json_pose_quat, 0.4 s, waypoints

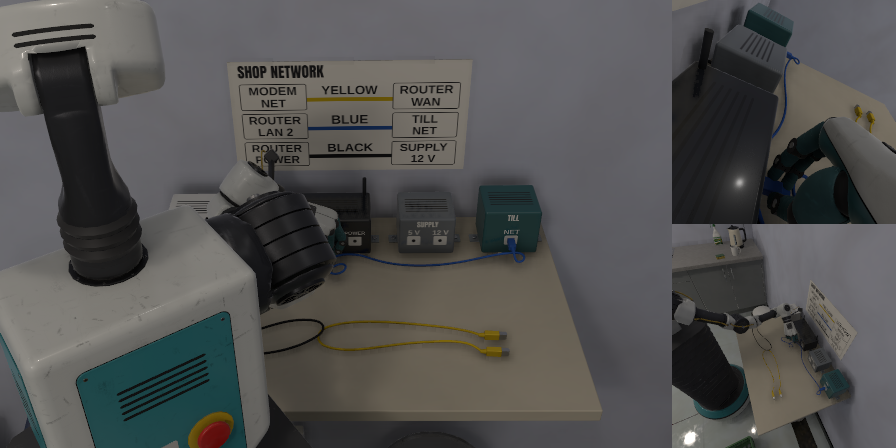R 456 -532 42, 3 -25 -97, -70 -70 16, 7, tips 14 35 124, 24 58 126, 6 57 125, -10 43 55, -22 42 50. Base. Camera -584 135 994, 67 -45 -59, -56 -83 -2
{"arm": {"position": [0.456, -0.532, 0.042], "rotation": [0.113, 0.919, -0.373, 0.064], "gripper": 0.007, "thumb": [0.014, 0.035, 0.124], "index": [0.024, 0.058, 0.126], "middle": [0.006, 0.057, 0.125], "ring": [-0.010, 0.043, 0.055], "little": [-0.022, 0.042, 0.050]}, "base": [0.000, 0.000, 0.000]}

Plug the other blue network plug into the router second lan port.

{"arm": {"position": [0.465, -0.535, 0.043], "rotation": [0.117, 0.916, -0.378, 0.064], "gripper": 0.000, "thumb": [0.018, 0.062, 0.113], "index": [0.021, 0.044, 0.121], "middle": [0.006, 0.045, 0.119], "ring": [-0.010, 0.043, 0.056]}, "base": [0.001, 0.000, 0.000]}
